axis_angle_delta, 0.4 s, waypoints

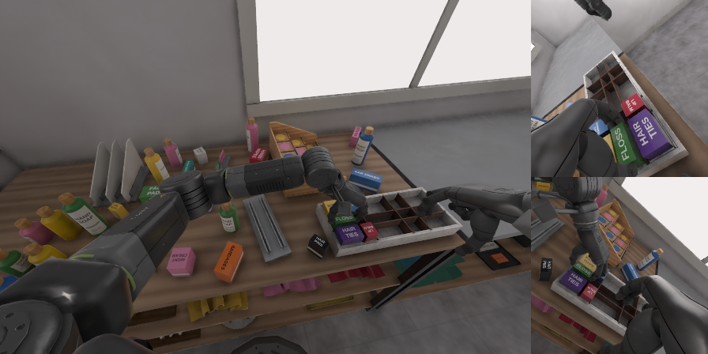R 414 -222 213, 0 1 -100, 86 50 0, 70, tips 15 4 125, 24 89 126, 6 89 125, -10 40 66, -22 39 60. L 485 -65 79, -2 0 -100, -50 87 1, 57, tips 15 -11 124, 24 -83 126, 7 -83 125, -10 -43 56, -22 -42 51. Base. Head 20 40. Camera 104 27 560, 68 26 -69, 33 -94 -2

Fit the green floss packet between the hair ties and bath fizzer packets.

right position: 0.0 0.0 0.0; rotation: -0.86 -0.51 0.00 0.1; thumb: 0.0 0.0 0.0; index: 0.0 0.0 0.0; middle: 0.0 0.0 0.0; ring: 0.0 0.0 0.0; little: 0.0 0.0 0.0
left position: 0.0 -0.1 -1.0; rotation: -0.98 -0.21 -0.05 0.4; gripper: 4.2; thumb: 0.0 -1.0 -0.1; index: 0.0 0.6 0.0; middle: 0.0 0.6 -0.1; ring: 0.0 0.1 0.1; little: 0.0 0.0 0.0
base: 0.0 0.0 0.0
head: -0.1 0.0
